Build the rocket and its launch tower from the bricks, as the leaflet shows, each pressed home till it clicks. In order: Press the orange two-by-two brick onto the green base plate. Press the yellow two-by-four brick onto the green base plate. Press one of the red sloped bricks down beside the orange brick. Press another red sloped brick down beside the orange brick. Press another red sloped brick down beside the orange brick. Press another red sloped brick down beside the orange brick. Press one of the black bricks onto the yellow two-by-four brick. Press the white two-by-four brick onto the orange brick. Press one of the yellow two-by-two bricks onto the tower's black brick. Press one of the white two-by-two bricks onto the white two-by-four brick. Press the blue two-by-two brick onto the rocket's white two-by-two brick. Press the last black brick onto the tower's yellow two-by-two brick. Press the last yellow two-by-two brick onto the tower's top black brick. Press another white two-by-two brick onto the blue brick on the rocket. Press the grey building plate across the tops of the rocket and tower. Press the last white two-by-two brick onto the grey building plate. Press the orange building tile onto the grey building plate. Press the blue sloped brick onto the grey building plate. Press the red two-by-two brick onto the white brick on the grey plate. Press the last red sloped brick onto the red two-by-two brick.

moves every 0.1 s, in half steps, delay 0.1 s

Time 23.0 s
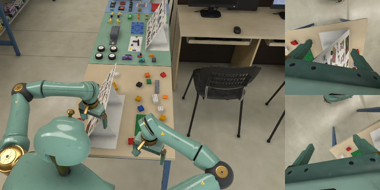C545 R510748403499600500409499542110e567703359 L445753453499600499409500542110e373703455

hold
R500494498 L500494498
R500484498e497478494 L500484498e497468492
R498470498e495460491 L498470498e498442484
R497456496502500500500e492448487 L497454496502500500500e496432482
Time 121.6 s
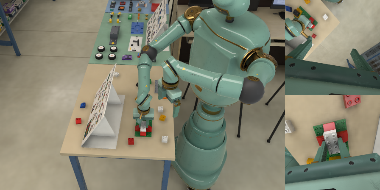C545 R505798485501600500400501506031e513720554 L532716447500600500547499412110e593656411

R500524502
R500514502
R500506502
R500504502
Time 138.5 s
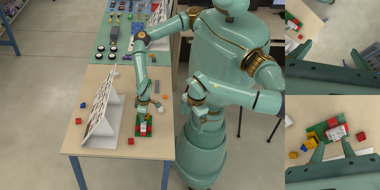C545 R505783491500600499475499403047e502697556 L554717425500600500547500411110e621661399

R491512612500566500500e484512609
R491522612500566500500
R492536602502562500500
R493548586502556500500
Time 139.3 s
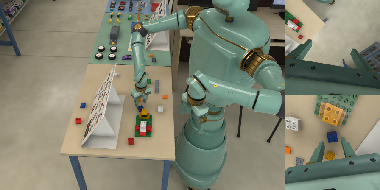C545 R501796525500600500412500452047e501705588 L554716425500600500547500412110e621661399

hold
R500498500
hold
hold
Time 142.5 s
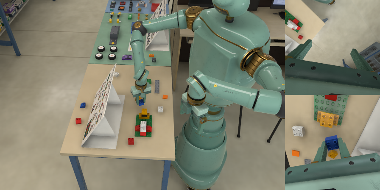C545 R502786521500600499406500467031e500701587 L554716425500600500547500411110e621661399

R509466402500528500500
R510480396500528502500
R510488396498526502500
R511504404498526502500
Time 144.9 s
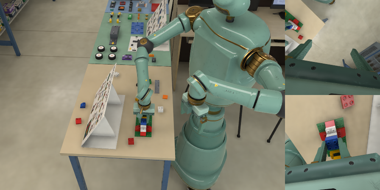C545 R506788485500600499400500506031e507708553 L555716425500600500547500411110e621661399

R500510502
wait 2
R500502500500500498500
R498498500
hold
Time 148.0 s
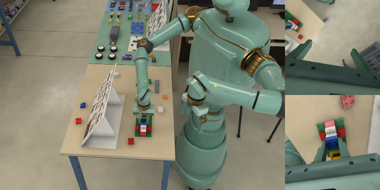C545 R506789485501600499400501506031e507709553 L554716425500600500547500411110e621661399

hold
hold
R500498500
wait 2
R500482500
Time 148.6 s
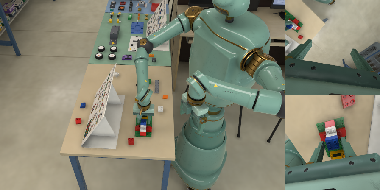C545 R506789485501600500400501506047e507709554 L554716425500600500547500411110e621661399

R500454500500502500500
R499446522500506500500
R495462565500512500500
R493486598500516498500
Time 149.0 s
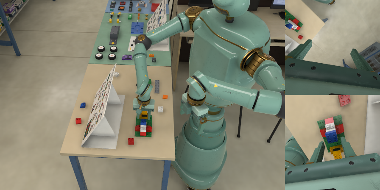C545 R505781488500600499400500509047e504704556 L554717425500600500547500411110e621661399

R493504612500516498500
R493514616500514500500
R493518616502514500500
R493518616502516500500
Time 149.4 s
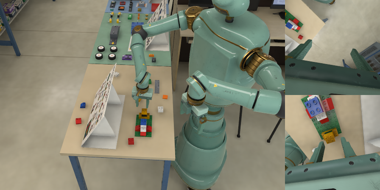C545 R503781512500600499402500520047e500703578 L554717425500600500547500411110e621661399

R495516616502516500500
R495516616502516500500
R493516614502514500500
R493516614502514500500
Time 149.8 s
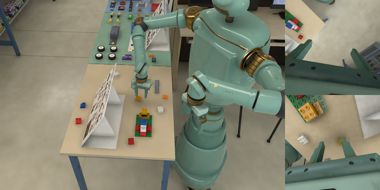C545 R502785536500600499405500531047e502702600 L554716425500600500547500411110e621661399

R493514612500514500500
R493516616500516500500
R493516616502516500500
R494518608502514500500
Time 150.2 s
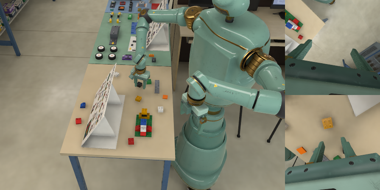C545 R500789560500600499409500541047e510699621 L554716425500600500547500411110e621661399

R493520600500514500500
R495528579500512500500
R498540549502510500500
R501536520502506500500
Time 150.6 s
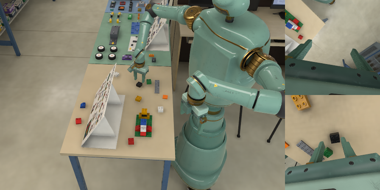C545 R498794579500600500413500550047e519696634 L554716425500600500547500411110e621661399

R501518504
hold
hold
hold
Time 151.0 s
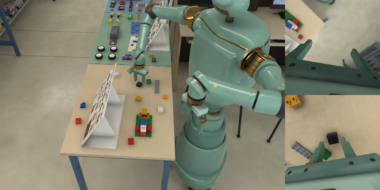C545 R499798580500600500414500552047e519698633 L554716425500600500547500411110e621661399

R500498500
hold
R498498500
hold
R500498500
hold
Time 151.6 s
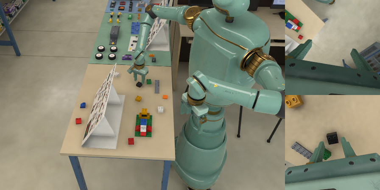C545 R498797580500600500414500551047e519698633 L554716425501600500547500411110e621661399

hold
R500510502498502500500
R500520502498504500500
R502526502
R502526500
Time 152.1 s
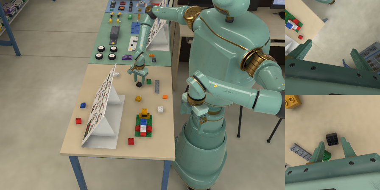C545 R498800581500600500415500553047e519699633 L554716425500600500547500411110e621661399

R500522500
R500516502
hold
R500502500
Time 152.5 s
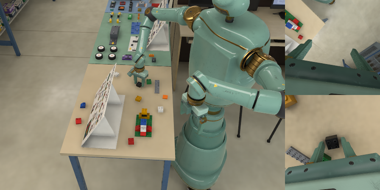C545 R498805581500600500415500553047e518701631 L554716425500600500547500411110e621661399

R500500500500500500473
hold
hold
hold
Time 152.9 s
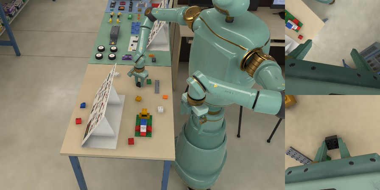C545 R498805581500600500415500553031e518701631 L554716425500600500547500411110e621661399

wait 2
R502496498
R503478492500496500500
R503458479500490500500
R505454449500486500500
R509460418500484500500
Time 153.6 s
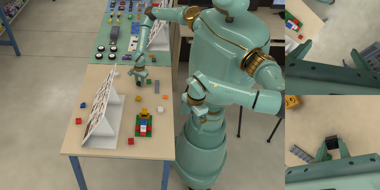C545 R499800579500600499414500550031e518700632 L554716425501600500547500411110e621661399

R512466397500482500500
R512468391500480500500e454512429
R512470391500480500500
R512470393500482500500
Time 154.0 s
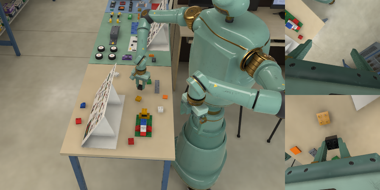C545 R501793559500600499408500538031e511701621 L554717425501600500547500411110e621661399

R513470389500482500500
R513470389500480500500
R514470391500480500500
R514472393500482500500
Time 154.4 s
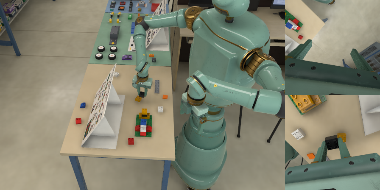C545 R504786536500600500403500525031e503703602 L554716425501600500547500411110e621661399

R512476395500482500500
R510484408500482500500
R507506434498484500500
R506526467498488500500
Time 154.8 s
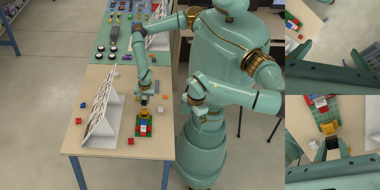C545 R506782514500600501401500511031e500703582 L554717425501600500547500411110e621661399

R503524490
hold
R500500500
hold
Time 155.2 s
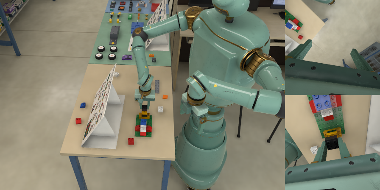C545 R507785509500600500400500506031e501706577 L554716425501600500547500411110e621661399

hold
R500506502
R498510502
R498510500498500500500
R500506500
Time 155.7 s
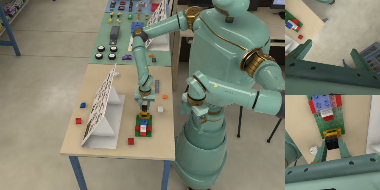C545 R507787509500600500400500506031e501706577 L554716425500600500547500411110e621661399

R500504502
R500504502
R500510500
R500520500
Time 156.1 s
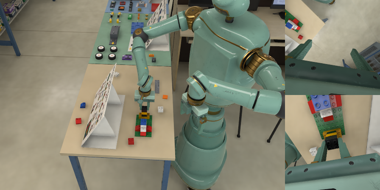C545 R507788509500600499400500506031e501707577 L554716425500600500547500411110e621661399

hold
hold
R500506502
R500500502
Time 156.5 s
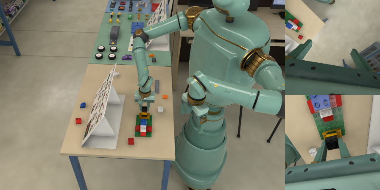C545 R507789509500600499400500506031e501708577 L554717425500600500547500411110e621661399

R500498502
hold
hold
hold
R502498500500500500516
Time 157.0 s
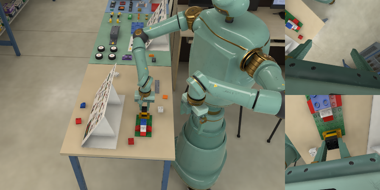C545 R507789509500600499400500506031e501708577 L554716425501600500547500411110e621661399

hold
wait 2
R500500500
hold
R500496500
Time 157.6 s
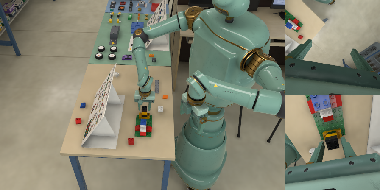C545 R507789509500600499400500506047e501708577 L554716425500600500547500411110e621661399

R500472500500502500500
R499452506500504500500
R492460533502512500500
R486482564502520500500
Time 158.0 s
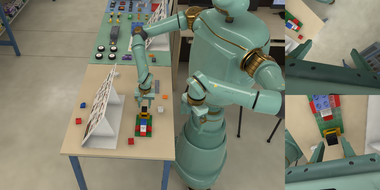C545 R506782510500600499400500508047e500705578 L554717425500600500547500411110e621661399

R481508585500524500500
R478524594500524500500
R479532596502522500500
R478536594502522500500
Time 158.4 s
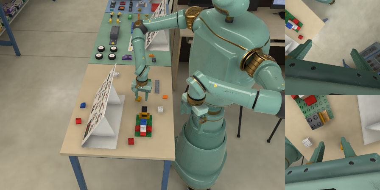C545 R502784528500600499403500525047e501703594 L554716425500600500547500411110e621661399

R481538587502522500500
R484538575500518500500
R490542548500514500500
R495542523500512500500
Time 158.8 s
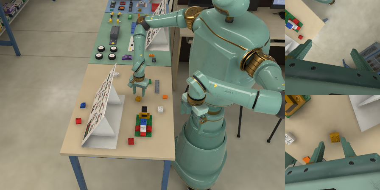C545 R498793545500600500408500539047e506705609 L554716425500600500547500411110e621661399

R499526506
R500508500
hold
hold
R502510500
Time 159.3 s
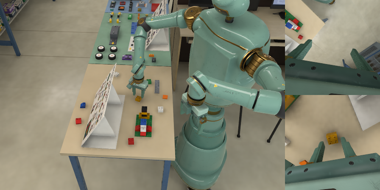C545 R497798547500600500410500543047e507708610 L554716425500600500547500411110e621661399

R502520502
R502526502
R500526500
R500522500
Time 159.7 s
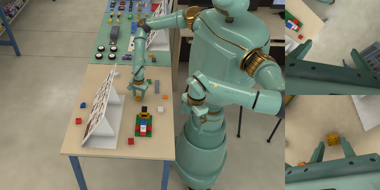C545 R498801547500600500410500543047e507709609 L554716425501600500547500411110e621661399

R500514500
R500506500
hold
hold
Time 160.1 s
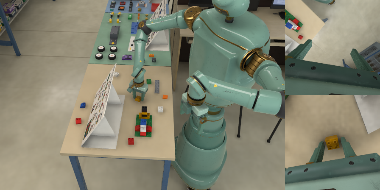C545 R497805547500600500410500543047e508711607 L554716425501600500547500411110e621661399

R500500500500500500473
hold
hold
hold
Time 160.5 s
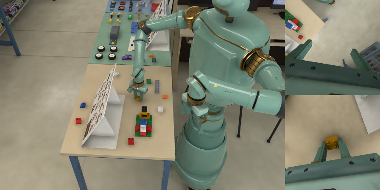C545 R497805547500600500410500543031e508711607 L554716425500600500547500411110e621661399

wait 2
R502496500
R502478498500496500500
R503456490500492500500
R508438467500488500500
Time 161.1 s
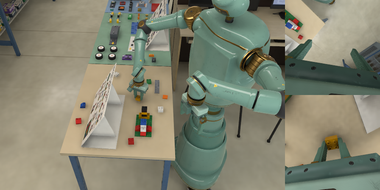C545 R498802546500600500409500541031e508711608 L554717425501600500547500411110e621661399

R514432442502484500500
R518432425502480500500e472472445
R519434419500480500500e473472437
R521438416500480500500
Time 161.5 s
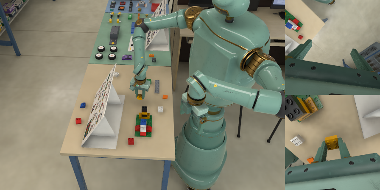C545 R501788533499600500404499529031e503705602 L554716425501600500547500411110e621661399

R523444414500480500500
R523458412500480500500
R519474417500480500500
R514502442500482500500
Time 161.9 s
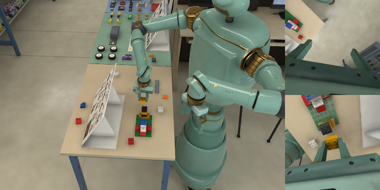C545 R505777515499600500401499514031e499701586 L554716425501600500547500411110e621661399

R506524473500486500500
R503522492
R502508498498498500500
hold
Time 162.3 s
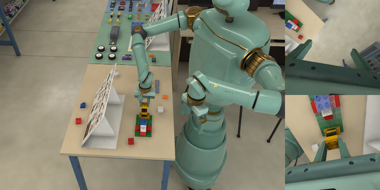C545 R507780509500600501400500506031e500702577 L554716425501600500547500411110e621661399

R500500502
hold
R500508502
R500514502498500498500
R500512502
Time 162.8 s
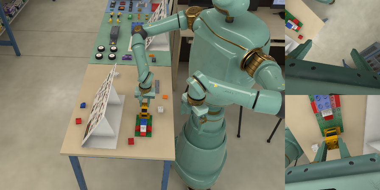C545 R507781509500600500400500506031e500703577 L554716425500600500547500411110e621661399

R500506502
hold
R502504500
R502512500
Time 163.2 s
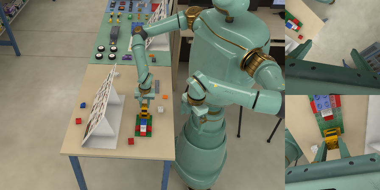C545 R507783509500600499400500506031e500704578 L554716425500600500547500411110e621661399

R502518500
R500518502
hold
R500508502
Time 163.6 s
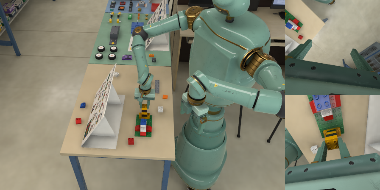C545 R507784509500600499400500506031e500705578 L554716425500600500547500411110e621661399

R500502500
R500500500
hold
hold
hold
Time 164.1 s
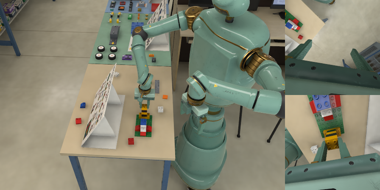C545 R507784509500600499400500506031e500705578 L554716425500600500547500411110e621661399

hold
R502502502
hold
hold
R502502500500500500516
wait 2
